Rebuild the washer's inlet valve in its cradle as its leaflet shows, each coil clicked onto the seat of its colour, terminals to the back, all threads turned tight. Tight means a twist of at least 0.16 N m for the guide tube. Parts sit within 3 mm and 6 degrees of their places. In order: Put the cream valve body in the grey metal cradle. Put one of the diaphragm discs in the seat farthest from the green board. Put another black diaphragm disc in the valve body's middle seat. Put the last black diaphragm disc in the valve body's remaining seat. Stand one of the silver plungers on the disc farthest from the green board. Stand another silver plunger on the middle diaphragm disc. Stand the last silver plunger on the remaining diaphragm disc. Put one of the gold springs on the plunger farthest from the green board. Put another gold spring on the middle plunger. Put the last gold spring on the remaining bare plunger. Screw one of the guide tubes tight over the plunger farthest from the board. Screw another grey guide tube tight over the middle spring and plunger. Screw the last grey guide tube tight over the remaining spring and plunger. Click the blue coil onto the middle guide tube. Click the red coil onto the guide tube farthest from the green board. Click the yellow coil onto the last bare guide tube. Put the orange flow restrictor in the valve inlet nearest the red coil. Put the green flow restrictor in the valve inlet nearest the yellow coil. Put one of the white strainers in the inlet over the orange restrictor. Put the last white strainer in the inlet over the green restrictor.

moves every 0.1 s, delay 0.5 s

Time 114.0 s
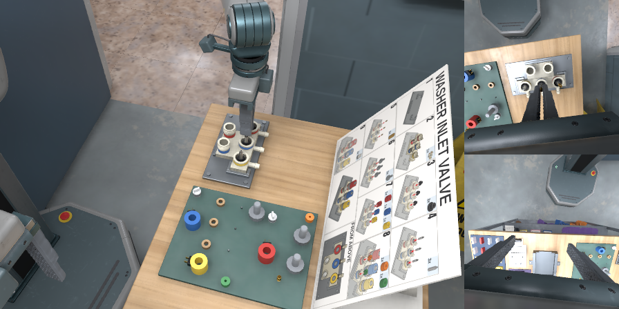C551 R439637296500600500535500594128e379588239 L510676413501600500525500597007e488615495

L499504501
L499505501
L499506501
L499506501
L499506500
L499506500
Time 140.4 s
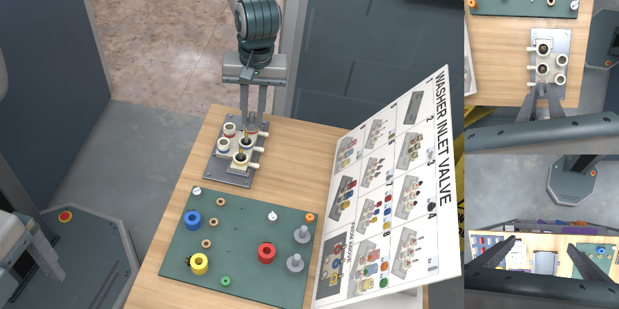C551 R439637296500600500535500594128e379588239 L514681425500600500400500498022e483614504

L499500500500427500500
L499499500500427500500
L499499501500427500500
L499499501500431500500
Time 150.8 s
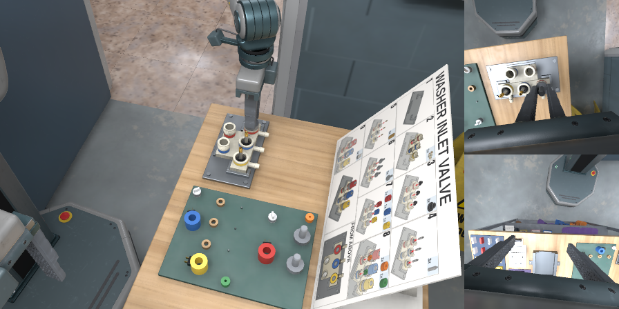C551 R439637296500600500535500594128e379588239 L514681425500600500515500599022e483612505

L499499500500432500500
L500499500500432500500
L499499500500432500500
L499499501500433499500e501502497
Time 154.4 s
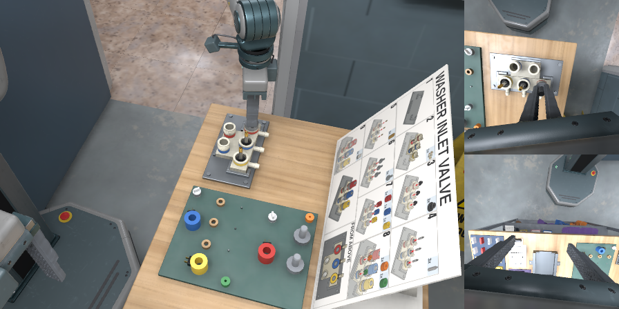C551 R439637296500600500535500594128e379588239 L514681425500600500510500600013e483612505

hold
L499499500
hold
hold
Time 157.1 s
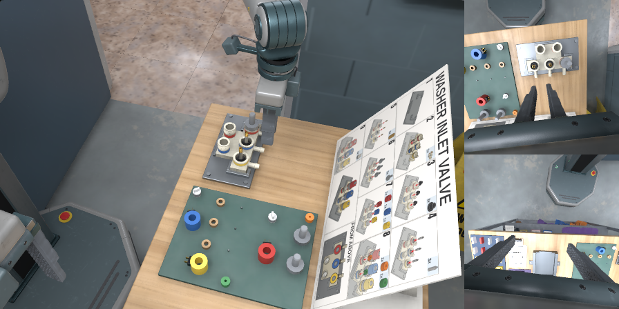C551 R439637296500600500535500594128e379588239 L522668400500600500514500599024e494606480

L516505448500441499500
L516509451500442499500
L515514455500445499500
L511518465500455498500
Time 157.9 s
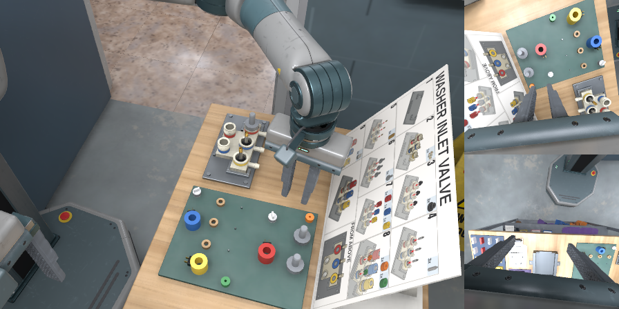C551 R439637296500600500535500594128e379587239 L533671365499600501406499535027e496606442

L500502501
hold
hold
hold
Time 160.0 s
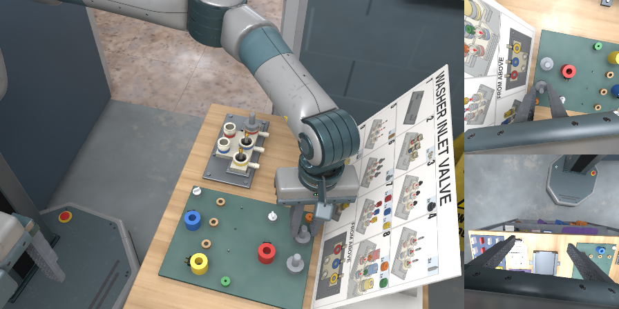C551 R439637296500600500535500594128e378587239 L537685356500600500400500494027e494614430

L499498502
L499496502
L499489502
L499481502
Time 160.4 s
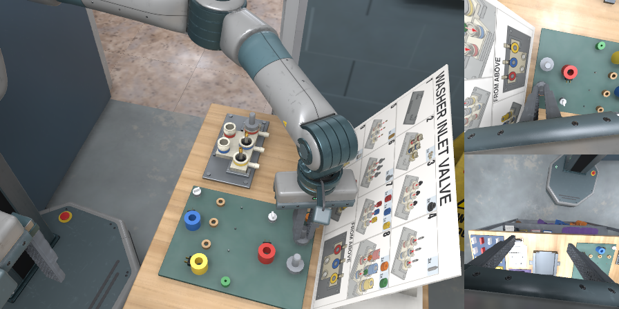C551 R439637296500600500535500594128e378587239 L537687356500600500400500494013e494615430

L498468503500498500500
L497457506500492500500
L493454514500476500500
L489458523500458500500
L485470534500445500500
L482479540500440500500
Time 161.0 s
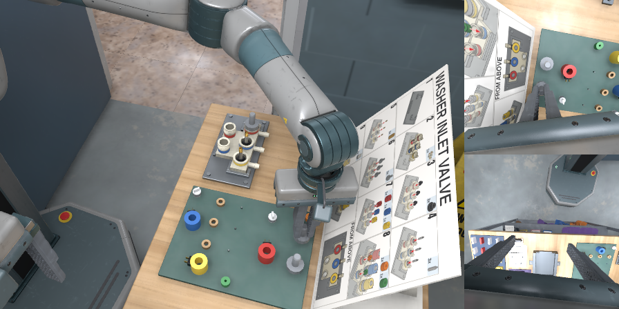C551 R439637296500600500535500594128e379587239 L537684356500600500400500494013e494613430

L480488544500438501500
L480493545500438501500
L479496546500437501500
L479497546500437501500
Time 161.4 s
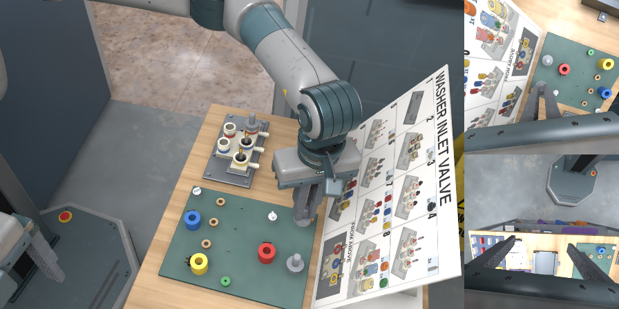C551 R439637296500600500535500594128e378587239 L535671359500600500404500472013e496606435

L478498546500437501500
L479498546500438501500
L479498546500438501500
L479498546500438501500
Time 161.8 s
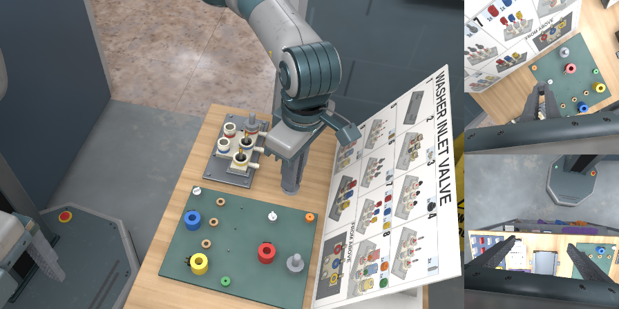C551 R439637296500600500535500594128e378587239 L529665372501600500444500417013e497605451

L478500546500437501500e490501544
L478501546500437501500
L479504545501438501500
L481508541501442501500
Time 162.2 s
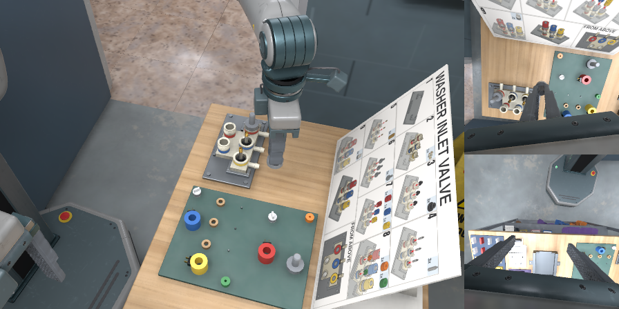C551 R439637296500600500535500594128e378587239 L523664387501600500512500401013e496607468

L486512531501458501500
L491514519500476501500
L495512508
L497509503
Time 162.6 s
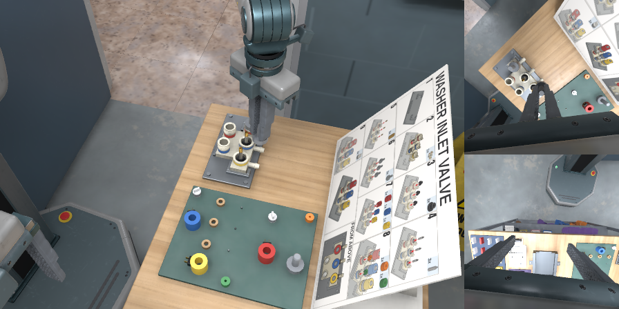C551 R439637296500600500535500594128e378588239 L516664402501600500574499433013e493608484

hold
hold
hold
hold
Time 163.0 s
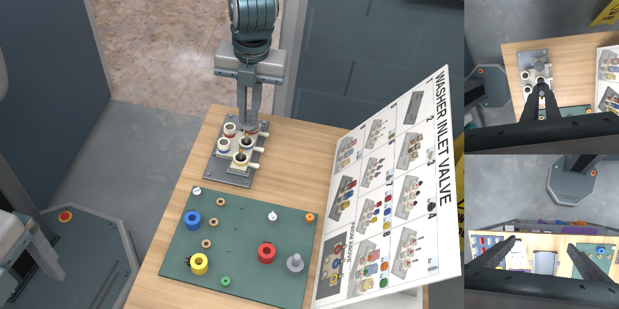C551 R439637296500600500535500594128e379588239 L511667413500600500598500480013e489610494

hold
L500500499
hold
hold
L499499500
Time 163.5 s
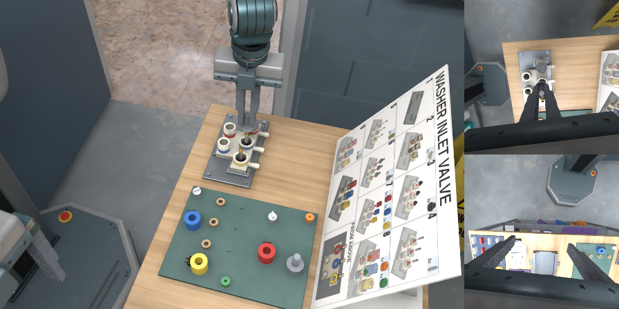C551 R439637296500600500535500594128e379588239 L510670414500600500598500482013e488611495

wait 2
L499500500
L499502500
L499505500
L499506500
L499507500
L499506501
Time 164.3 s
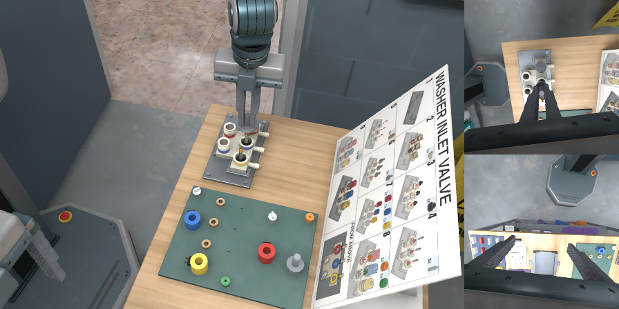C551 R439637296500600500535500594128e379588239 L510670413500600500598500482013e488611495

L499507501
L499506501
L499506501
L499506500
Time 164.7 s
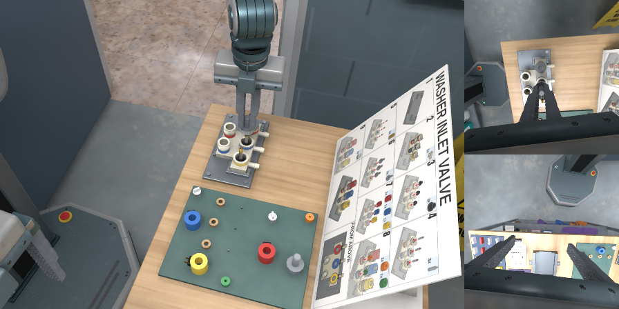C551 R439637296500600500535500594128e379588239 L510672413500600500598501482013e488612495

L499506500
L499506500
L499506501
L499506501
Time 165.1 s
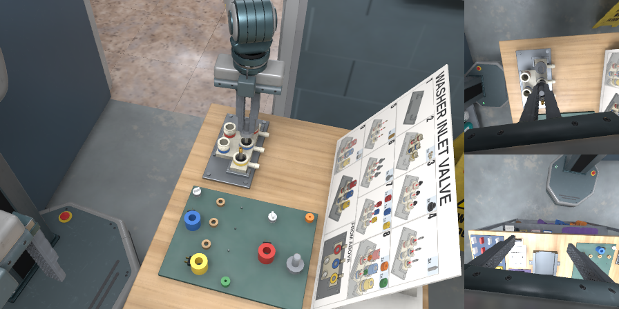C551 R439637296500600500535500594128e379588239 L510674413500600500598501482013e488613495

L499507501
L499507500
L499507500
L499506500
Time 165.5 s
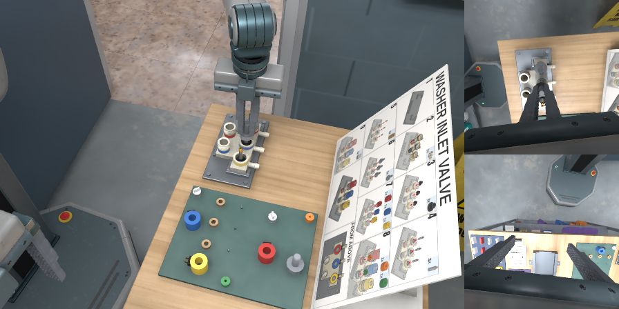C551 R439637296500600500535500594128e379588239 L510677413500600500598501482013e488614495

L499505501
hold
L499499501
hold
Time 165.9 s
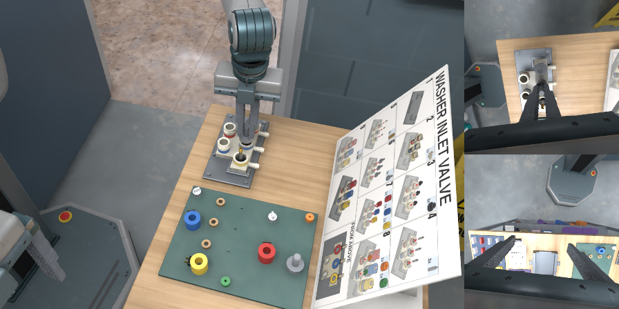C551 R439637296500600500535500594128e379588239 L510679413499600500598501482013e488615495

hold
hold
hold
hold
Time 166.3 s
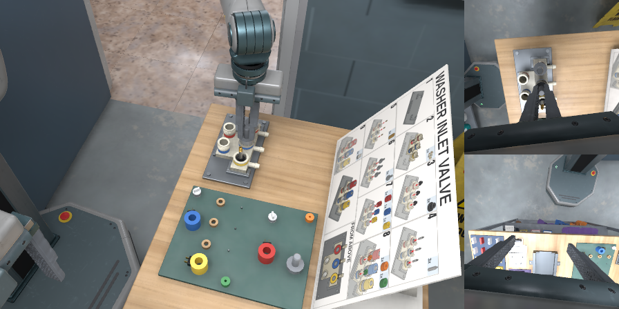C551 R439637296500600500535500594128e379588239 L510680413500600500598500482013e488616495

L499500501500523500500
L499500501500545500500
L499500501500564500500
L499500501500569500500
L500500501500571500500e501496499
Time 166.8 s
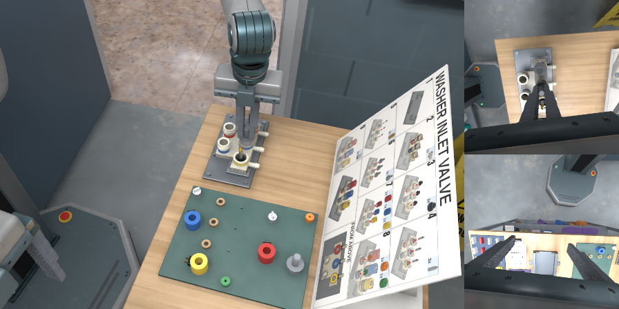C551 R439637296500600500535500594128e379588239 L510680413500600500598500482013e488616495

L500500501500571500500
L500500501500572500500
L500501500500572500500
L500501500499572500500e501495499
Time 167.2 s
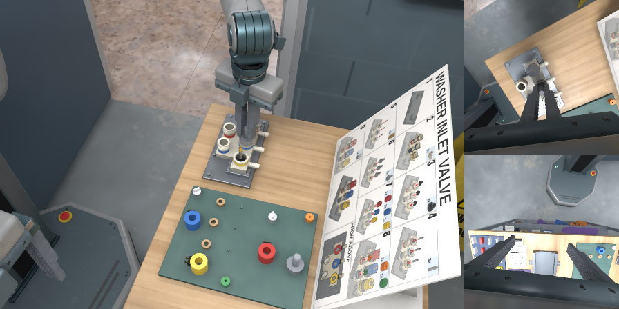C551 R439637296500600500535500594128e379588239 L510680413500600500579500438013e488616495

L499501500499571500500
L499500500499571500500
L499500500500572500500
L499500500500572500500
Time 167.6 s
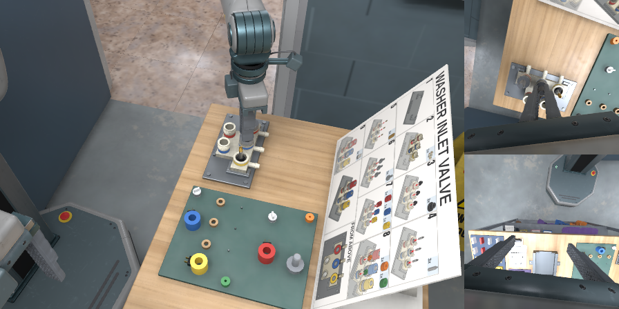C551 R439637296500600500535500594128e379588239 L510680413500600500509500400013e488614495

L499500500500572500500
L499500500500572500500
L499500500500572500500e501495499
L499500500500572500500
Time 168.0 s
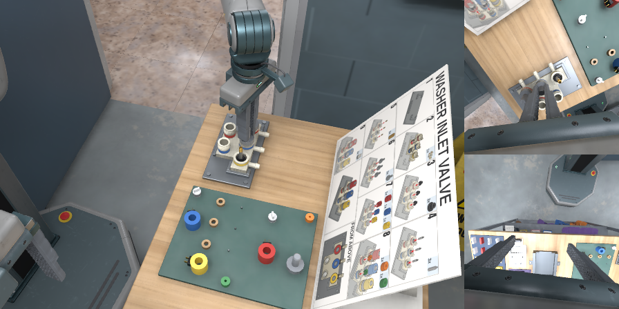C551 R439637296500600500535500594128e379588239 L510680413500600500434500425013e488613496

L498500500500571500500
L498500500500571500500
L498500500500571500500
L498500500500572500500
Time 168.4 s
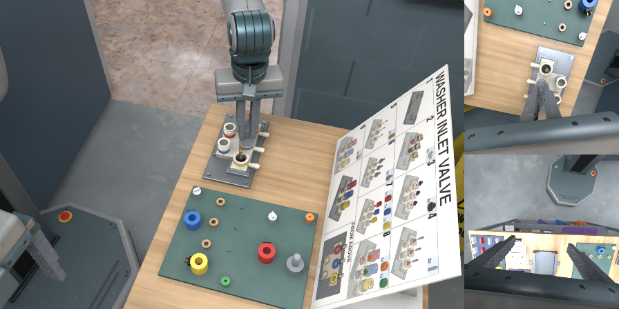C551 R439637296500600500535500594128e379588239 L511680413500600500400500498013e488612496

L498500500500572500500e502495496
L498500500500572500500
L499500501500572500500
L499500501500572500500
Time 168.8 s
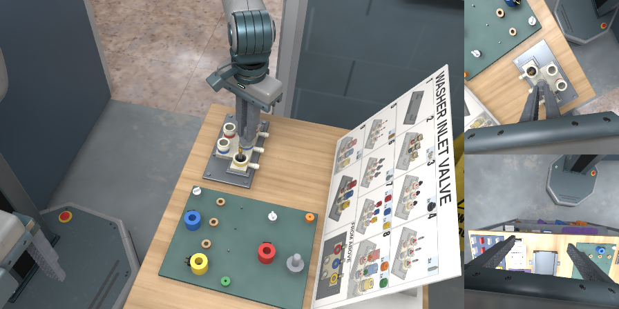C551 R439637296500600500535500594128e379588239 L511680413500600500430500571013e488611496

L499500501500571500500
L499500501500571500500
L499500501500568500500
L499500502500549500500
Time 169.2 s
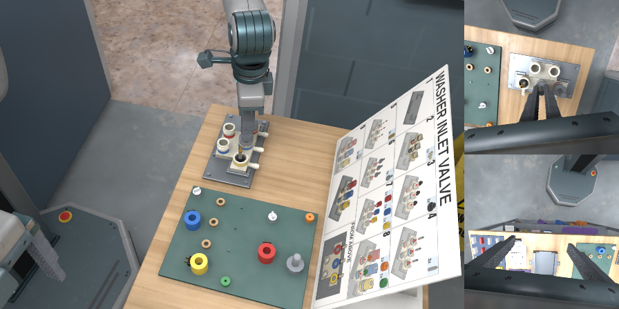C551 R439637296500600500535500594128e379588239 L511680413500600500504500600013e488610495

L499500502500523500510
L499500502500487500509e501499497
L499500501500457500500
L499499500500437500500
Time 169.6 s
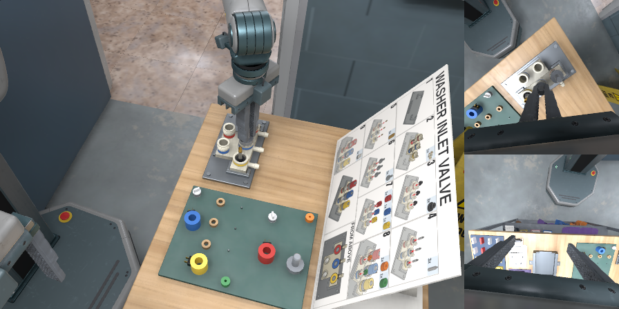C551 R439637296500600500535500594128e379588239 L510680413500600500576500565013e488609495

L499499500500429500500
L499499500500428500500e501502497
L499499500500427500500
L499499500500427500500
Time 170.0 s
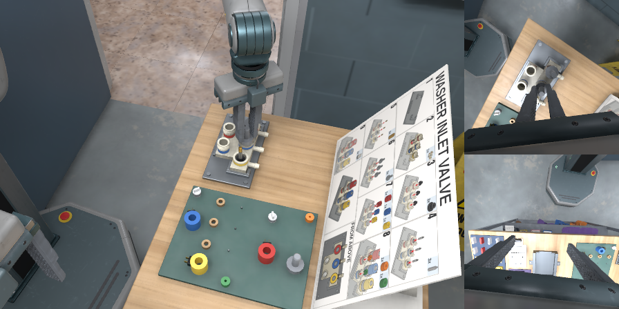C551 R439637296500600500535500594128e379588239 L510681413500600500588500548022e488609495

L499499500500427500500
L499499500500427500500
L499499500500427500500e500502500
L499499501500427500500
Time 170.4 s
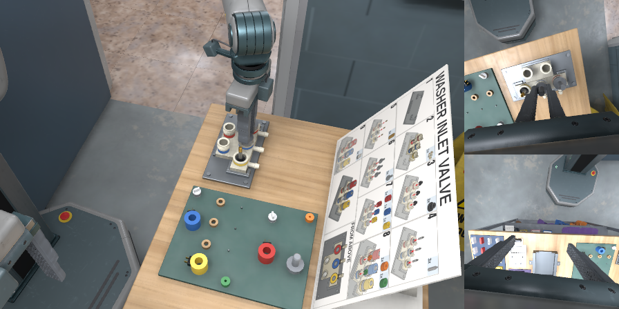C551 R439637296500600500535500594128e379588239 L510681413500600500528500596022e488610495

L499499501500427500500
L499499501500427500500
L499500500500427500500
L499499500500427500500
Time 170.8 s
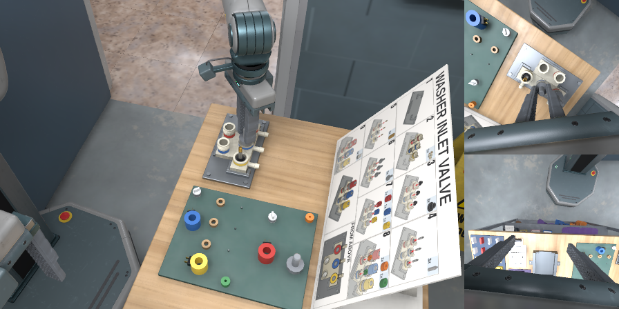C551 R439637296500600500535500594128e379588239 L510680413500600500447500585022e488611495

L499499500500427499500e501502497
L499499501500428499500
L499499501500428500500
L499499501500427500500
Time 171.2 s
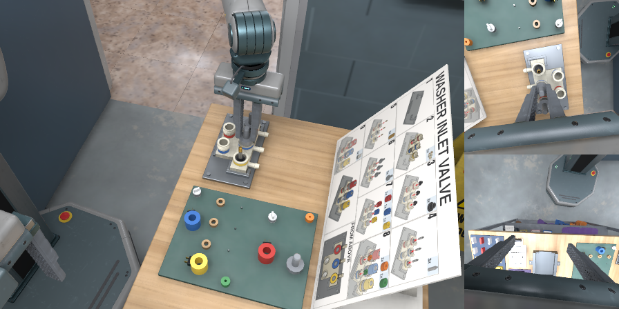C551 R439637296500600500535500594128e379588239 L510681413500600500402500518022e488612496

L500500500500427500500
L500499500500427500500e501504496
L499499500500427500500
L499499501500427500500
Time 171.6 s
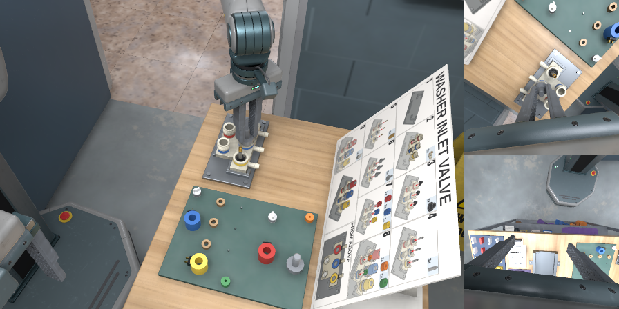C551 R439637296500600500535500594128e379588239 L510680413500600500421500439022e488613495

L499500501500431500500
L499499501500450500500
L499499500500476500478e501499498
L499499500500513500500
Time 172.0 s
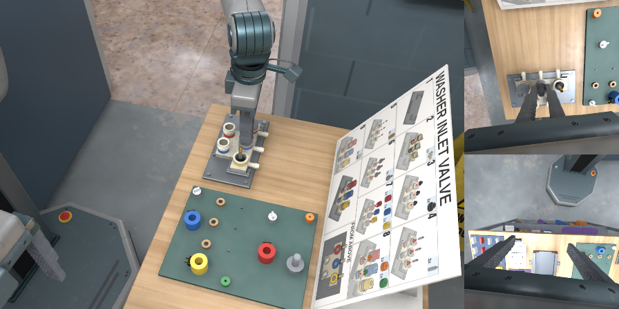C551 R439637296500600500535500594128e379588239 L511681413500600500492500400022e488614495

L499499500500543500500
L499499500500563500500
L499499501500571500500
L499499501500573500500
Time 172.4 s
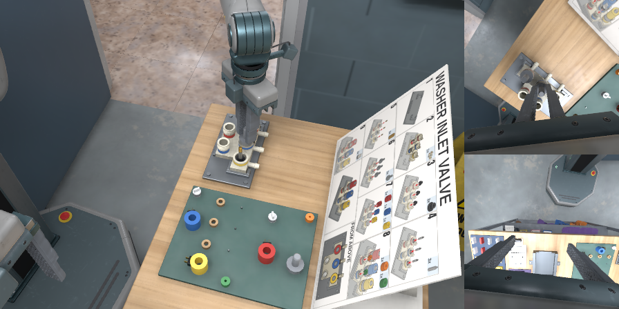C551 R439637296500600500535500594128e379588239 L511681413500600500559500419022e487616495

L499499501500573500500e501494500
L499499501500573500500
L499499501500573500500
L499499500500573500500
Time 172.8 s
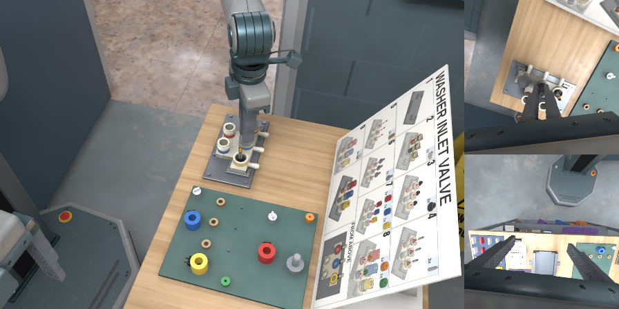C551 R439637296500600500535500594128e379588239 L511681413500600500517500402013e488615495

L499499500500573500500
L499499500500573500500
L499499500500573500500e501495499
L499499500500573500500
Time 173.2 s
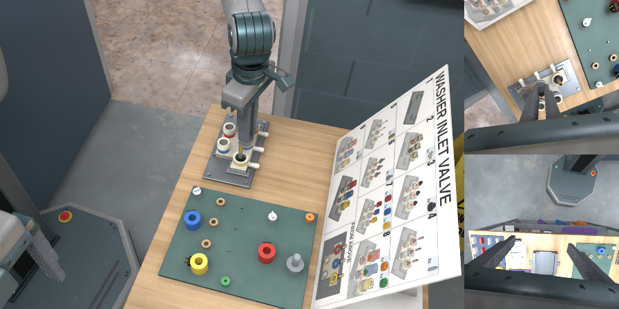C551 R439637296500600500535500594128e379588239 L510681413500600500439500421013e488613495

L499499500500573500500
L499499501500573500500
L499499501500573500500
L499499501500573500500
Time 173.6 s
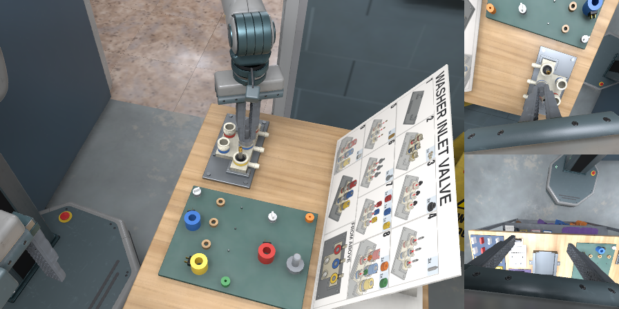C551 R439637296500600500535500594128e379588239 L511681413500600500400500492013e488613495

L499499501500573500500e501495499
L499499500500573500500
L499499500500573500500
L499499500500573500500
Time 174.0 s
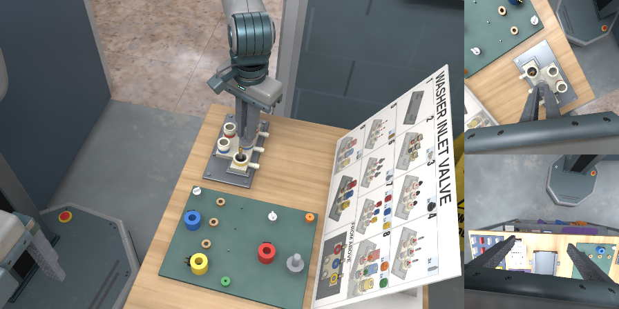C551 R439637296500600500535500594128e379588239 L510681413500600500427500569013e488611495

L499499500500573500500
L499499500500573500500
L499499501500569500500e501496498
L499499501500550500500
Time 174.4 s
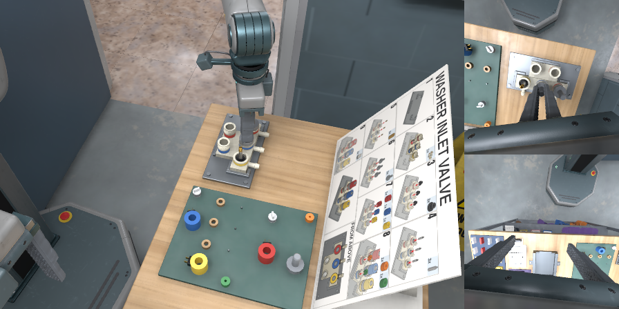C551 R439637296500600500535500594128e379588239 L510681413500600500502500600013e488610495

hold
L499499500500510500500
hold
hold
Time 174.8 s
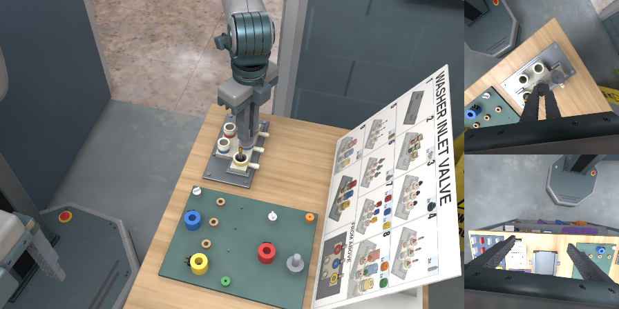C551 R439637296500600500535500594128e379588239 L510681413500600500575500566013e488610495

hold
L499499501500477500510
L499499501500454500509
L499499501500435500500
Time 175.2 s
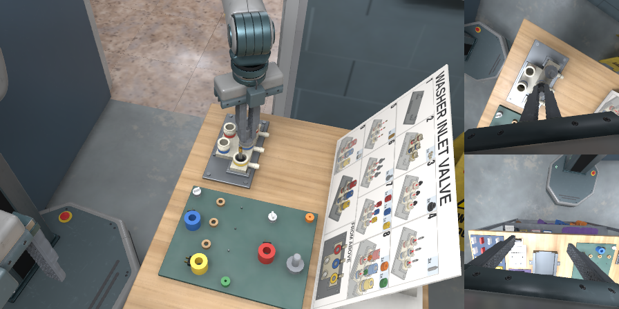C551 R439637296500600500535500594128e379588239 L511681413500600500593500537013e488608495

L499499500500429500500
L499499500500427500500e501503497
L499499500500427500500
L499499501500427500500
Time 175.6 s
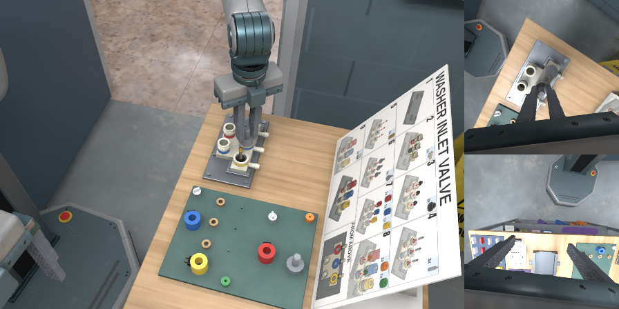C551 R439637296500600500535500594128e379588239 L511681413500600500588500547023e488609495

L499499501500427500500
L499499501499427500500e500502499
L499499500499427500500
L499499500500427500500
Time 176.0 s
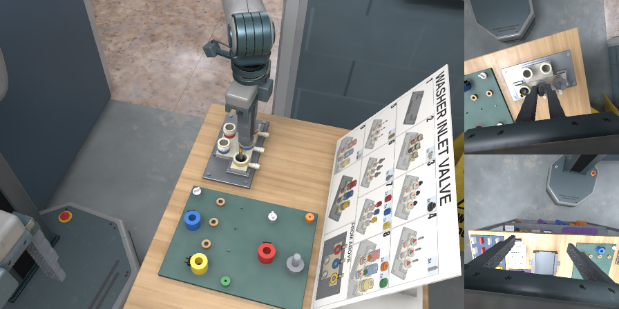C551 R439637296500600500535500594128e379588239 L510681413500600500527500596022e488610495

L499499500500427500500
L499500500500427500500
L499499501500427500500e500502500
L499499501500427500500
